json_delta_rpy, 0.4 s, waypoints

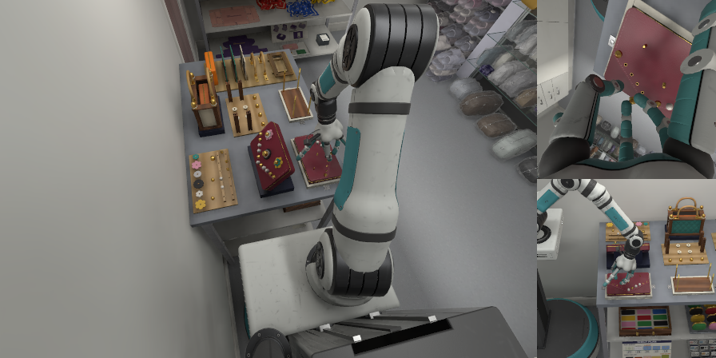R 475 -164 96, -32 -18 -93, 86 -46 -21, 24, tips 0 -20 146, 113 -37 129, 12 17 147, -12 17 147, -109 -35 133. Base. Head -12 60. Camera 8 173 825, 49 -10 -87, -21 -98 0

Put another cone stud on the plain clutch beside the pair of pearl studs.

{"arm": {"position": {"x": 1.5, "y": 11.5, "z": -0.4}, "rotation": {"roll": -1.2, "pitch": -7.0, "yaw": -15.7}, "grip": 0.06, "thumb": {"thumb_x": 0.0, "thumb_y": -0.1, "thumb_z": -0.2}, "index": {"index_x": -0.2, "index_y": -0.3, "index_z": 0.4}, "middle": {"middle_x": -4.9, "middle_y": -1.9, "middle_z": -1.9}, "ring": {"ring_x": 5.0, "ring_y": -1.0, "ring_z": -2.0}, "little": {"little_x": -3.7, "little_y": -1.1, "little_z": -3.7}}, "base": {"forward": 0.2, "left": -0.1, "turn_left": 0.0}}
